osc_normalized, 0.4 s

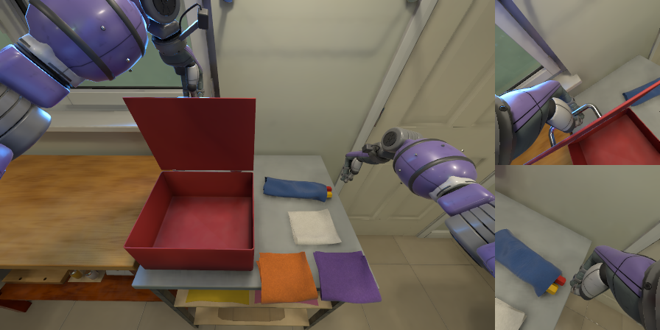R 567 -359 945, -20 20 -96, 98 4 -20, 0, tips 14 39 124, 21 48 125, 4 49 125, -13 51 121. L 552 130 1231, -26 -4 -96, -97 3 26, 0, tips 15 -46 122, 21 -53 125, 4 -48 125, -13 -47 122. Base. Head 0 42. Camera 86 0 1442, 74 0 -67, 0 -100 0

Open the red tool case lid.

[0.000, 0.000, 0.000, 0.000, 0.000, 0.000, 0.99, 0.000, 0.000, 0.000, 0.000, 0.000, 0.000, 0.000, 0.000, 0.000, 0.000, 0.000, 0.000, 0.217, -0.007, -0.010, -0.003, 0.028, 0.001, 1.00, -0.002, 0.048, 0.020, -0.001, -0.018, 0.014, -0.003, -0.013, 0.006, 0.000, -0.013, 0.000, 0.000, 0.000, 0.000, 0.000, 0.000]
